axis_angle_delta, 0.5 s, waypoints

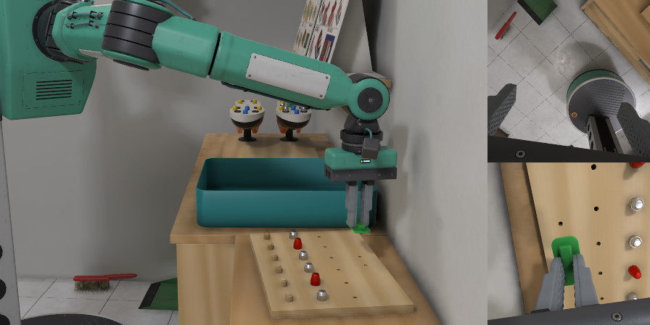R 348 -838 87, 0 -1 -100, -91 42 -1, 11. L 552 370 437, 0 0 -100, 0 -100 0, 110. Base. Camera -349 -1546 431, 53 81 -24, 84 -55 0

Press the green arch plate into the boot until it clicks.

right position: -4.8 18.0 7.6; rotation: 0.01 0.01 1.00 32.7; gripper: 0.1
left position: -0.1 0.1 0.0; rotation: -0.71 -0.71 -0.03 0.1
base: 0.0 0.0 0.0
